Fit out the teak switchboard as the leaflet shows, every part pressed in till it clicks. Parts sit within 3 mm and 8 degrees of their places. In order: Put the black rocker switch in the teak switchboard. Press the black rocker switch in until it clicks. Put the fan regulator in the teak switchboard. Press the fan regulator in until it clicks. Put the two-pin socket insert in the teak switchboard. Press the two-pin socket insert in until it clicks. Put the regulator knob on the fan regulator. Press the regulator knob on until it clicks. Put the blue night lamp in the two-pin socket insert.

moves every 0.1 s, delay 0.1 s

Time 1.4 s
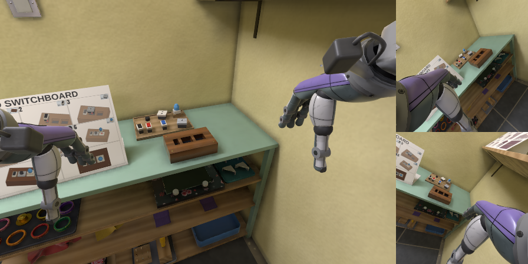C533 R544550318500600500496500600096t515488623i521606624m504606625r487607622e606544278 L448564308500600500505500400096t515512623i521394624m504394625r487393622e388556262 E497534

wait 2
Ri501500500r500489501
Ri502500500m501500500r500458494
Rm502500500r502436467
Rm502500500r503448447
Ri501500500r502476456
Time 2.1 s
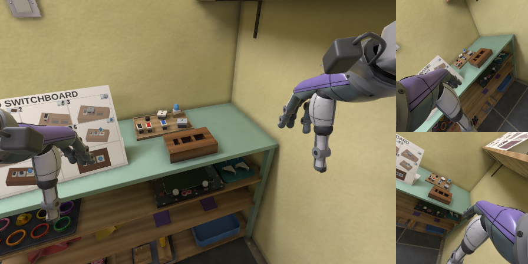C533 R544550318500600500496500600096t515488623i523605624m505606625r488565615e606544278 L448564308500600500505500400096t515512623i521394624m504394625r487393622e388556262 E497534

Rr501496478
Rr500499493
Ri500498501r500500495
R499507501t500506501i500491501m500494500e501501498
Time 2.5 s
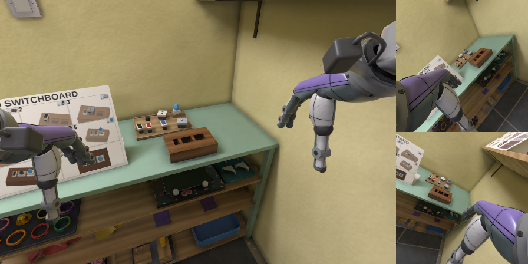C533 R544550318500600500496500600096t515488623i524605624m506606625r490540570e606544278 L448564308500600500505500400096t515512623i521394624m504394625r487393622e388556262 E497534

R497517503500502500500t500511501i500486501m500488500e506500494
R497531506500503500500t500511501i500488500m500488500e510500489
R498544508501505500500t500512500i500490499m500488500e510505487
R505552508501506500500t500511500i500496500m500489500
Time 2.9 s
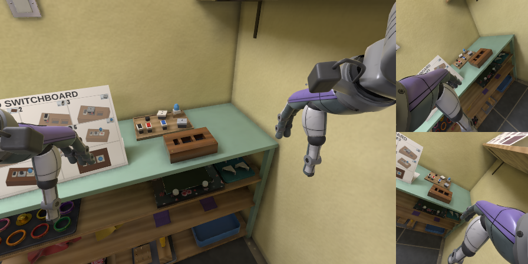C533 R543557320500600500498500600082t515497624i524592626m506596625r490540566e608544275 L448565308500600500505500400096t515512623i521394624m504394625r487393622e388556262 E497534

R512554508501507500500t500506500i500495500m500495500
R525551507501508500500t500502500i500499500m501500500
R537541504501508501500t500507500i500494500m500498500r500500499
R548530501501508500500t500502500i500499500
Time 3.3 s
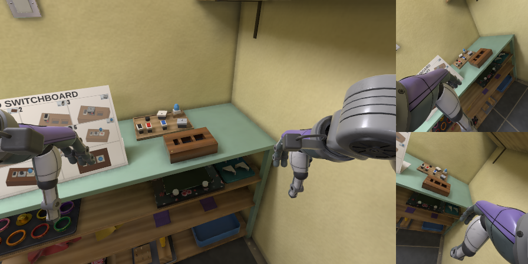C533 R547578323500600501507499600065t515506624i523586625m506588625r490540566e612550268 L448565308500600500505500400096t515512623i521394624m504394625r487393622e388556262 E497534

R555519499501508500500t500507500i500496500m500496500
R558510498501507500500t500498500i500502500m500499500
R559503497501506500500
R556499496501506500500
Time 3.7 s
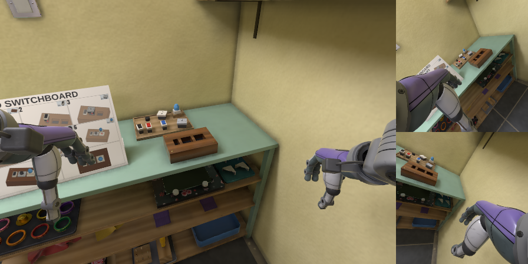C533 R572588323500600502519498598059t515511624i523584625m506585625r490540566e624542244 L448565308500600500505500400096t515512623i521394624m504394625r487393622e388556262 E497534

R555498496500506500500
R547499496500504500500
R534499497500503500500
R520499498
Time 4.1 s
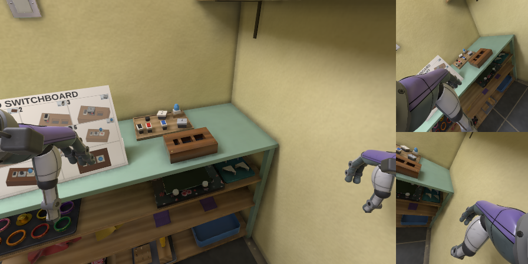C533 R591587321500600502525498597062t515508624i523585625m506585625r490540566e626534233 L448565308500600500505500400096t515512623i521394624m504394625r487393622e388556262 E497534

hold
hold
hold
B503501503
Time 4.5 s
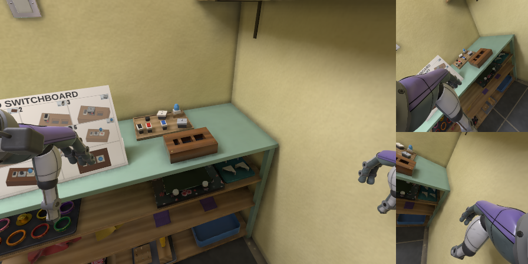C533 R596587321500600502527498596062t515508624i523585625m506585625r490540566e626532230 L448565308500600500505500400096t515512623i521394624m504394625r487393622e388556262 E497534

B510502510
B520504521
B530506532
B540509543
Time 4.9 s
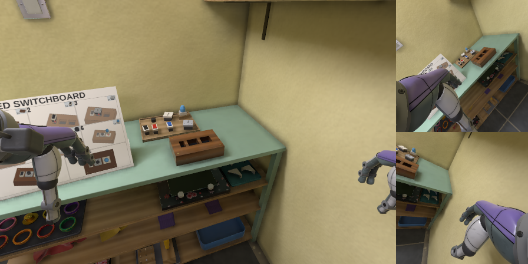C533 R596587321500600503527497596062t515508624i523585625m506585625r490540566e626532228 L448564308500600500505500400096t515512623i521394624m504394625r487393622e389556262 E497534

B547511551
B555514560
B560516565
B566517572
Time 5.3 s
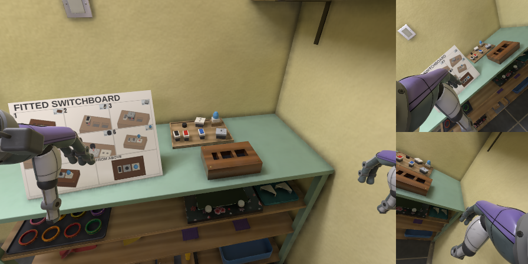C533 R596587321500600502527498596062t515508624i523585625m506585625r490540566e627532224 L448565308500600500505500400096t515512623i521394624m504394625r487393622e390556262 E497534

B569518575
B570519577
B569519575
B568518575
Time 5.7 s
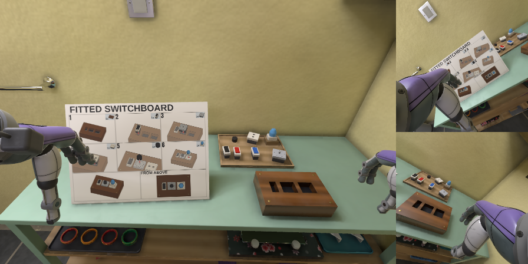C533 R595587321500600502527498596062t515508624i523585625m506585625r490540566e627532223 L448565308500600500505500400096t515512623i521394624m504394625r487393622e390556261 E497534

B565517571
B559515565
B555514560
R500499499 B547511552
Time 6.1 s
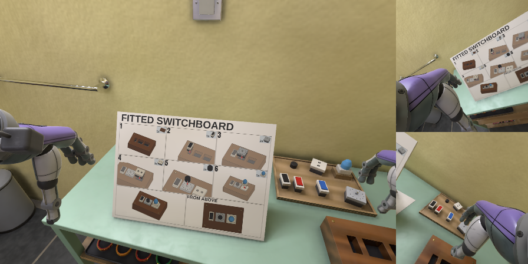C533 R596587321501600502527498596062t515508624i523585625m506585625r490540566e627532224 L448565308500600500505500400096t515512623i521394624m504394625r487393622e390556261 E497534

B539509542
B530507532
B521505523
B510502512
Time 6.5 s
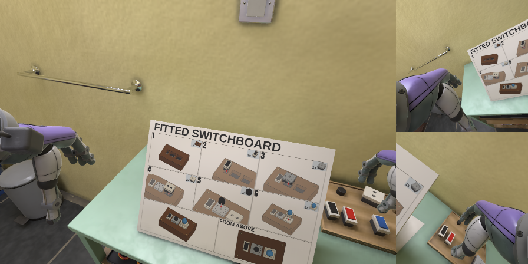C533 R596587321501600502527498596062t515508624i523585625m506585625r490540566e627532228 L448565308500600500505500400096t515512623i521394624m504394625r487393622e389556261 E497534

hold
hold
hold
hold
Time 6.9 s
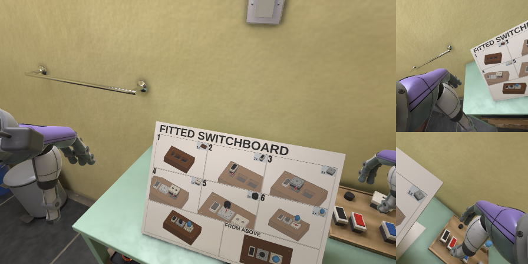C533 R596587321500600502527498596062t515508624i523585625m506585625r490540566e626532231 L448565308500600500505500400096t515512623i521394624m504394625r487393622e388556262 E497534

hold
hold
hold
E497500
E480503
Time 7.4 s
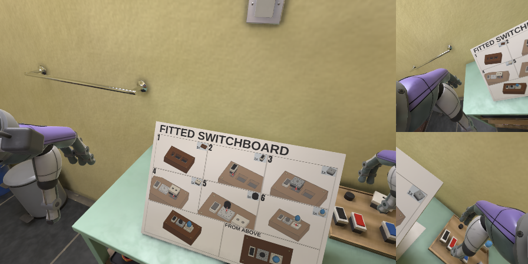C533 R596587321500600502527498596062t515508624i523585625m506585625r490540566e626532230 L448565308500600500505500400096t515512623i521394624m504394625r487393622e388556262 E497534

E452507
E417512
E385516
E361520
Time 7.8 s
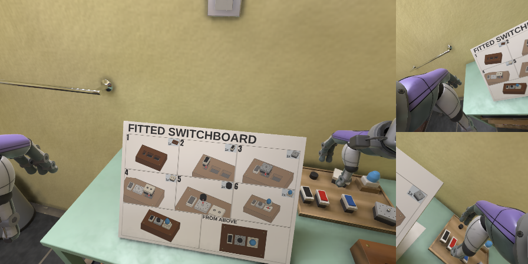C535 R575586339500600502506498600062t515508624i523585625m506585625r490540566e623531256 L433564296500600500525500403096t515512623i521394624m504394625r487393622e384555238 E485535

E348522
E345522
E356520
E378517
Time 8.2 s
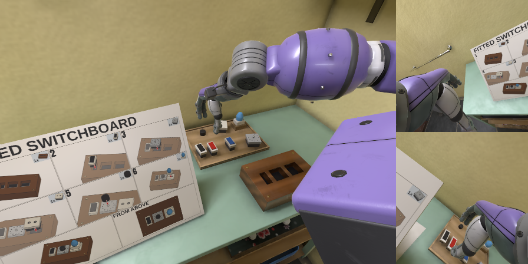C540 R498585363499600502448498585062t515508624i523585625m506585625r490540566e585529323 L407562245500600500576500435096t515512623i521394624m504394625r487393622e400554171 E450540

E409513
E446508
hold
hold
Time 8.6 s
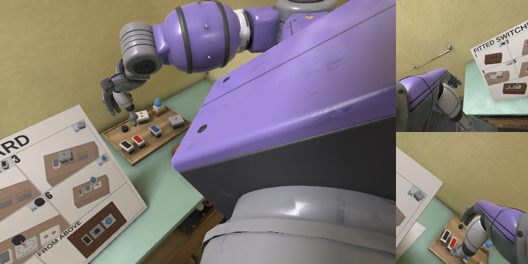C543 R448584353498600501419498559062t515508624i523585625m506585625r490540566e544528349 L408561210500600500595500469096t515512623i521394624m504394625r487393622e429553138 E428544

hold
hold
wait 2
R496507503499500501500
R491515506497500502500
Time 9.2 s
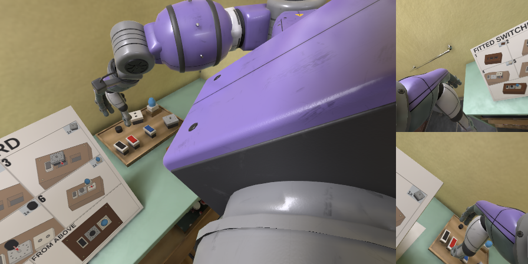C543 R447584353498600501419498558062t515508624i523585625m506585625r490540566e543528349 L408561209500600500595500470096t515512623i521394624m504394625r487393622e430553137 E427544

R486527509495501503500
R484534511494501504500
R486538510495501504500
R490536507497500504500
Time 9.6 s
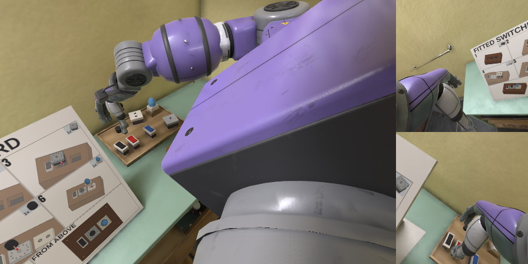C543 R441595356494600494420498559062t515508624i523585625m506585625r490540566e539532350 L408561209500600500595500470096t515512623i521394624m504394625r487393622e430553137 E427544

R494533504498500502500
R497529502499500501500
R499523501
R500518500
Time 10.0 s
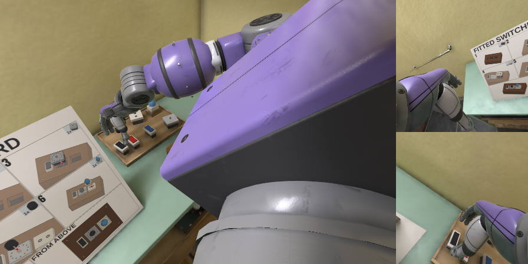C543 R439608358491599491420498559062t515508624i523585625m506585625r490540566e535538351 L408561209500600500595500470096t515512623i521394624m504394625r487393622e430553137 E427544

R500510500
R500504500
hold
hold
hold
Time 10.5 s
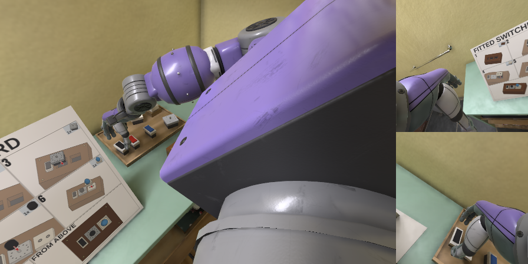C543 R439612358491599492420498559062t515508624i523585625m506585625r490540566e534539351 L408561209500600500595500470096t515512623i521394624m504394625r487393622e430553137 E427544

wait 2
R499506500
R499512501500501501500t500502500i500498500m500498500
R499515501t500505500
R500513500t500502500
R500508500
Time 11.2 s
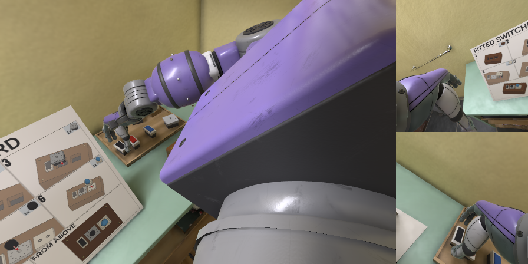C543 R438616358490599492420497560058t515511624i523584625m506584625r490540566e533542351 L408561209500600500595500470096t515512623i521394624m504394625r487393622e430553137 E427544

R500503500
hold
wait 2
Rt500505500i500495500m500495500
hold
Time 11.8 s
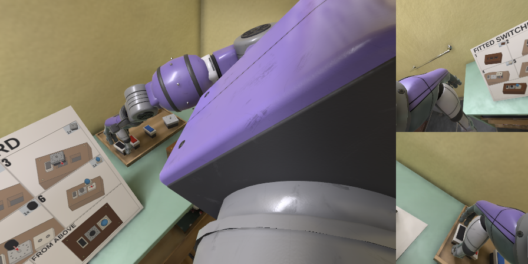C543 R438618358490599492420497560057t515511624i523583625m506583625r490540566e533542351 L408561209500600500595500470096t515512623i521394624m504394625r487393622e430553137 E427544

Ri500495500m500495500
Rt500504500i500495500m500495500
Rt500504500i500495500m500495500
Ri500495500m500495500
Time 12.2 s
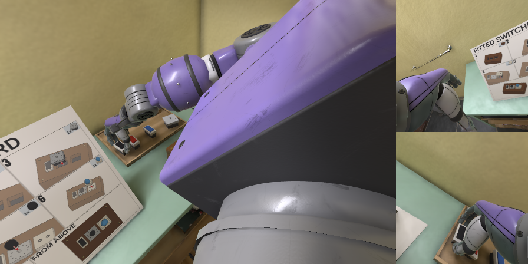C543 R438618358490599492420497560045t515516624i523577625m506577625r490540566e533542351 L408561209500600500595500470096t515512623i521394624m504394625r487393622e430553137 E427544

Rt500499500i500495500m500499500
Rt501513498i500494499m500494498r500500499
Rt502528493i499488497m500488496r500500497
Rt504540487i498483496m499483494
R500495500i498483496m499483494r500500497
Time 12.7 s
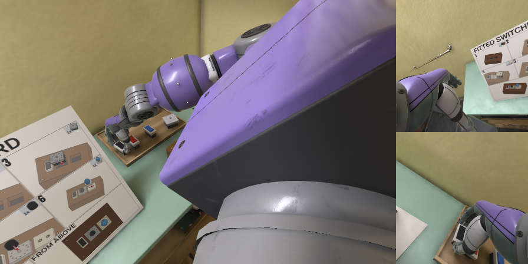C543 R438618358490599492420497560041t515518624i524574625m506574625r490540565e533542351 L408561209500600500595500470096t515512623i521394624m504394625r487393622e430553137 E427544

R500484500t504538487i498481495m499481493r500500497
R500469500i498480495
R500456500t503537487r500501497
R500446500
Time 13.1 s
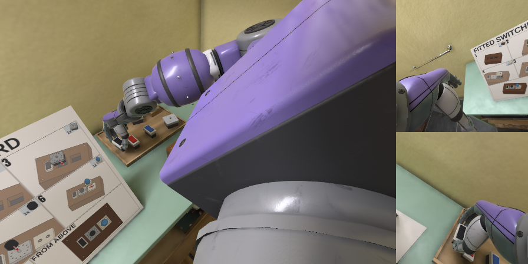C543 R438612358490599492420497560040t516519624i523574625m506574625r490540561e534539351 L408561209500600500595500470096t515512623i521394624m504394625r487393622e430553137 E427544

R501444500r500501497
R501442500
R500441500500501499500
R500441500r500501498
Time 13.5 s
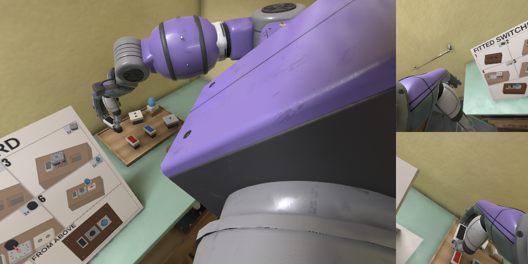C543 R439589358490599492420497560040t515519624i523574625m506574625r490542558e538532351 L408561209500600500595500470096t515512623i521394624m504394625r487393622e430553137 E427544

R501442500500501500500
R502442501500501500500
R505443500
R513445499500501500500
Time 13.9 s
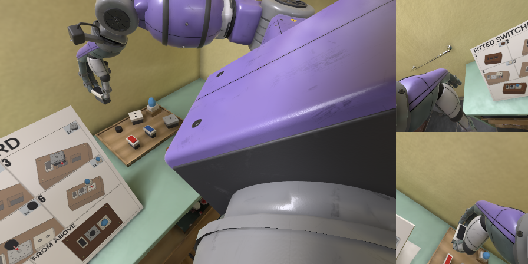C543 R439565358490599492421497562040t515519624i523574625m506574625r490542556e538531351 L408561209500600500595500470096t515512623i521394624m504394625r487393622e430553137 E427544

R524451497500502500500
R537460496e525486494
R547474494500501499500
R555487493499501500500
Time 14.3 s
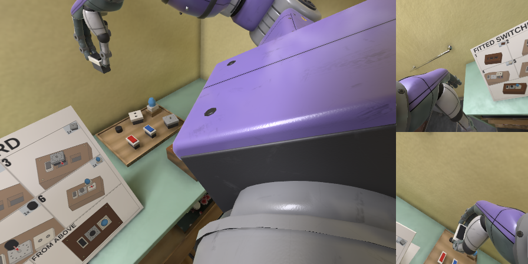C543 R448544357490599493423497563040t515519624i523574625m506574625r490542556e541528350 L408561209500600500595500470096t515512623i521394624m504394625r487393622e430553137 E427544

R557499492499501500500
R556509493499502500500e562485459
R555519493e556495456
R548529493500501499500e548503457
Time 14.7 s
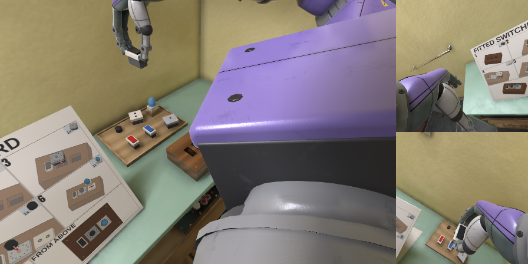C543 R474543353489599493424497565040t515519624i523574625m506574625r490542556e572519332 L408561209500600500595500470096t515512623i521394624m504394625r487393622e430552137 E427544

R540538493500501499500e540506459
R530546494t502537487m500481494r500501500e531508465
R521553495499502500500e521509473
R514556496e514509482
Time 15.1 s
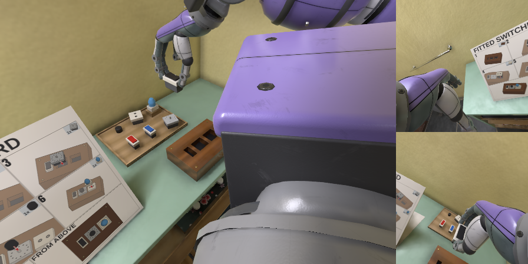C543 R489560350490599493425497566040t515519624i523574625m506574625r490543556e585522317 L408561209500600500595500470096t515512623i521394624m504394625r487393622e430553137 E427544

R510557496e509509489
R508557497500501500500e505509495
R508557496e502513498
R507553497e500516501
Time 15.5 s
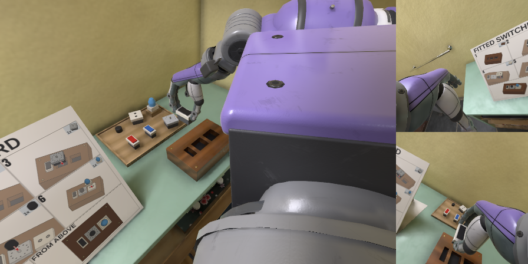C543 R493581349489599492426497567040t514519624i523574625m506574625r490543556e587525314 L408561209500600500595500470096t515512623i521394624m504394625r487393622e430553137 E427544

R505544498501501499500
R502536499
R500528500
R500518500
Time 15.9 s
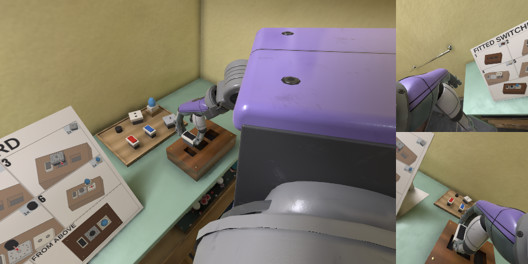C543 R495600348490599493427497568040t514519624i523574625m506574625r490543556e587532315 L408561209500600500595500470096t515512623i521394624m504394625r487393622e430553137 E427544

hold
hold
R500500500
hold
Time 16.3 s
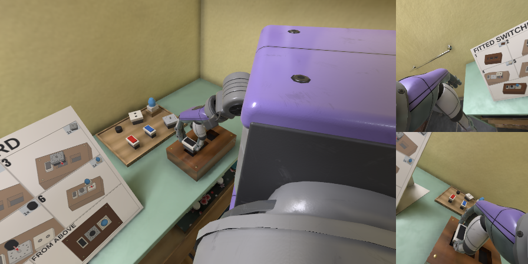C543 R495604348490599493427497568040t514519624i523574625m506574625r490543556e587534316 L408561209500600500595500470096t515512623i521394624m504394625r487393622e430553137 E427544

hold
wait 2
R499504501500501500500
R499509501
R499511501499501500500
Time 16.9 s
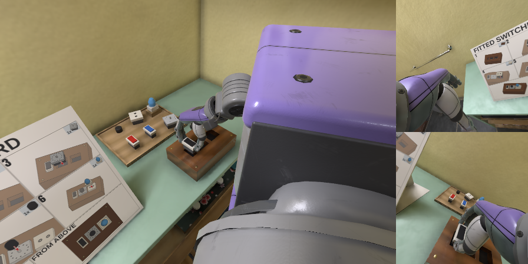C543 R494606348490599493427497568040t514519624i523574625m506574625r490543556e586535317 L408561209500600500595500470096t515512623i521394624m504394625r487393622e430553137 E427544

R500509500t505537487
hold
hold
R500500500
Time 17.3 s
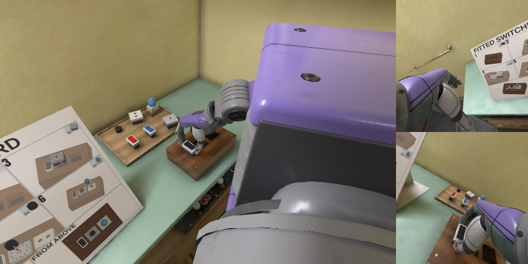C543 R494608348490599492427498569040t515519624i523574625m506574625r490543556e586536317 L408561209500600500595500470096t515512623i521394624m504394625r487393622e430553137 E427544

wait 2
R500506500e501509498
R500511500t503529492i499485497m500485496e500511499
R500509500t501510498i500495499m500495499e500506500
Rt500499500i500501500m500501500
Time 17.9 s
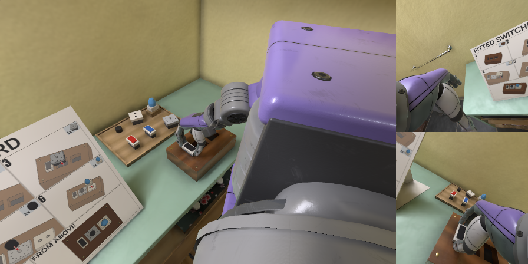C543 R494611348490599492428498569040t515519624i523574625m506574625r490543556e586539317 L408561209500600500595500470096t515512623i521394624m504394625r487393622e430553137 E427544

Rt500499500
R500501500500500500500t500499500i500502500m500502500
Rt500499500i500503500m500503500
Rt500495500i500506500m500506500r500499502
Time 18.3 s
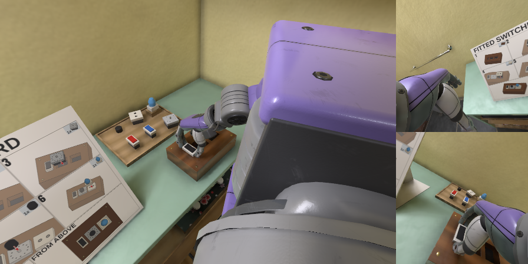C543 R494611348490599493427497569044t515516624i523575625m506575625r490543556e586539317 L408561209500600500595500470096t515512623i521394624m504394625r487393622e430553137 E427544

Rt500494500i500506500m500508500r500499505
Rt501494500i500503500m500508500r500499505
Rm500506500r500499505
R500499500r500499505
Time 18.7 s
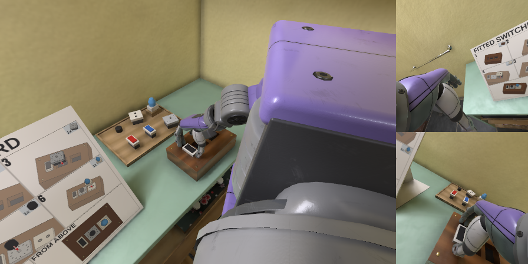C543 R494611348490599493427497569054t515512624i523581625m506583625r490542560e586539317 L408561209500600500595500470096t515512623i521394624m504394625r487393622e430553137 E427544

R499492501502500498500r500499504
R496486503505500496500t500503500i500497500m500499500r500499504
R490489508506501495500t500506500i500495500m500491500
R485496513506501495500m500489500
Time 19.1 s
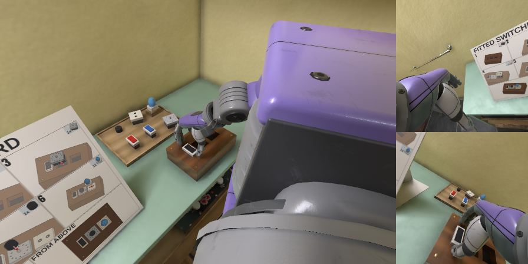C543 R494608349492600496427498569058t515510624i523581625m506586625r490541565e585538318 L408561209500600500595500470096t515512623i521394624m504394625r487393622e430553137 E427544

R487505511504500496500t500505500i500496500m500495500
R494511506t500504500m500496500
R499516502t500505500
R501520501t500505500m500497500
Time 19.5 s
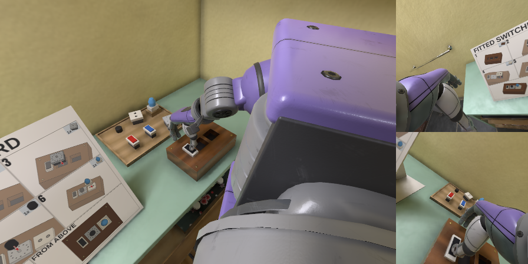C543 R489608353498600501428498569049t515512624i523575625m506577625r490541566e580539325 L408561209500600500595500470096t515512623i521394624m504394625r487393622e430553138 E427544

Rt502506501
R499502502500500500500
hold
R498502503502500503500t503505500
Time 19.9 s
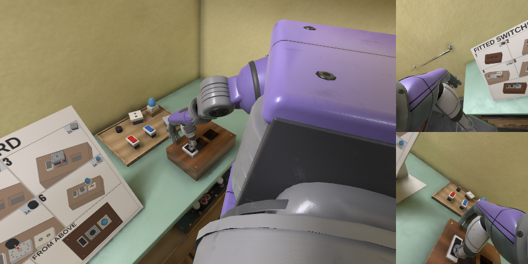C543 R489608353501600498427502568044t514516624i523575625m506574625r490541566e578538327 L408561209500600500595500470096t515512623i521394624m504394625r487393622e430553137 E427544

Rt501505500i500497500m500498500r500500499
Rr500500497
R500501501t501510499i500495499m500496499
R500494502t501504500i500502500m500502500r500500501
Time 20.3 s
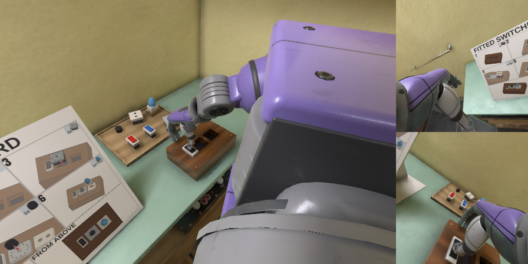C543 R488608353499600499427500568042t514515624i523572625m506573625r490541565e578538327 L408561209500600500595500470096t515512623i521394624m504394625r487393622e430553138 E427544

R500485504501501501500t501505500
R496477514501503501500t500499500
R491475526501506501500t500497500i500503500m500503500e493500508
R487482539501509501500t500492500i500507500m500507500
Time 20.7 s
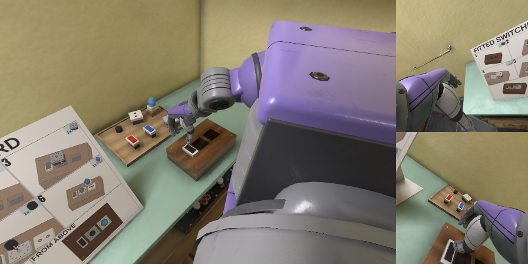C543 R487601357498600500429499570039t515520624i523574625m506575625r490541566e578537328 L408561209500600500595500470096t515512623i521394624m504394625r487393622e430552137 E427544

R484492547501511501500t500489500i500510500m500510500
R483498550501511500500i500509500
R483500550501511500500m500505500
R484505546502511501500e472501521
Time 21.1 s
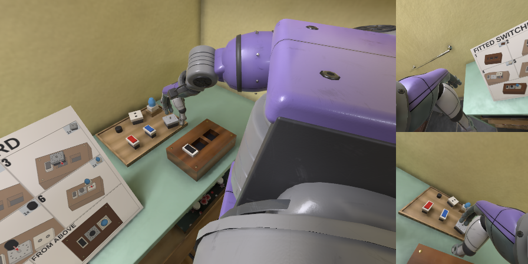C543 R482598373498600501439498579058t515511624i523584625m506583625r490541566e570537335 L408561209500600500595500470096t515512623i521394624m504394625r487393622e430553137 E427544

R485511543502510501500t500499500e472503518 Le499502501
R490519530501507500500
R494524517501504500500
R498526506
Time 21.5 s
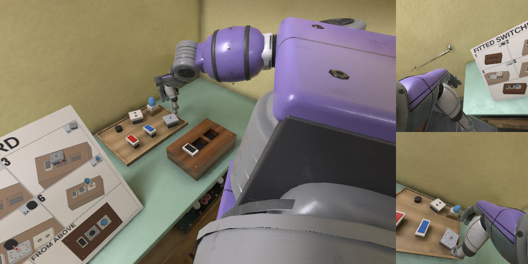C543 R476601390497600502450497586062t515509624i523585625m506585625r490541566e559537342 L408561209500600500595500470096t515512623i521394624m504394625r487393622e430553138 E427544

R500520501
R501512500
hold
R500501500
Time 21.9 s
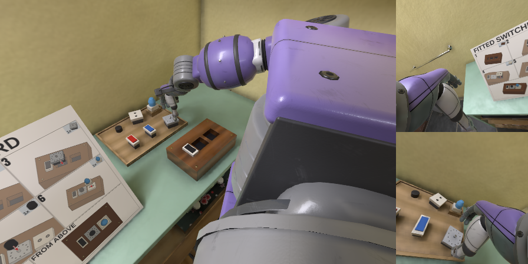C543 R476610392497600503451496587062t515508624i523585625m506585625r490541566e556537344 L408561209500600500595500470096t515512623i521394624m504394625r487393622e430553138 E427544

hold
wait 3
R499507499
R498515499t500502500i500498500m500498500
R498518499t501506500r500500499
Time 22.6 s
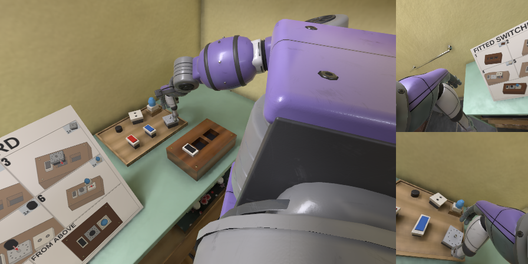C543 R476611392497600503451496587062t515508624i523585625m506585625r490541566e555537344 L408561209500600500595500470096t515512623i521394624m504394625r487393622e430553138 E427544

R499515500t500502500r500499500
R500509500
Rt500498500
hold
